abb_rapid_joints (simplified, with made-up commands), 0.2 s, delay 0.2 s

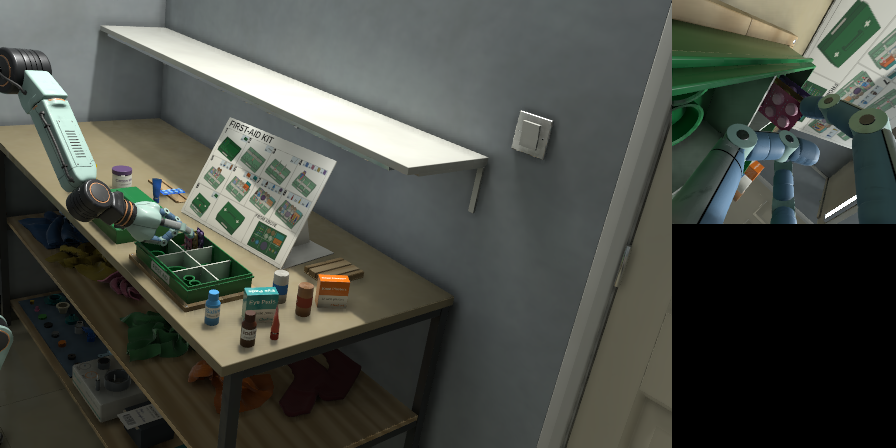R joints 73 71 62 87 63 -129, 373 -620 68, 89 -2 -46, 46 -1 89, 32, tips 0 22 118, 22 11 147, -23 12 147. Torso joints 286. Base. Camera -393 -2008 779, 62 69 -38, 77 -62 14
MoveAbsJ [72.9,71.2,62.2,87.0,63.3,-129.0], v10, fine, tool0;
g_MoveTo 32.4;
Set_thumb [0.0,21.6,118.1];
Set_index [22.2,11.5,146.5];
Set_middle [-23.0,12.3,146.6];
Set_torso [285.5];
Set_base [0.0,0.0,0.0];

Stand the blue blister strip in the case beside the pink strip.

g_MoveTo 38.4;
Set_thumb [0.0,21.5,119.8];
Set_index [26.2,15.4,146.6];
Set_middle [-26.0,15.3,146.6];
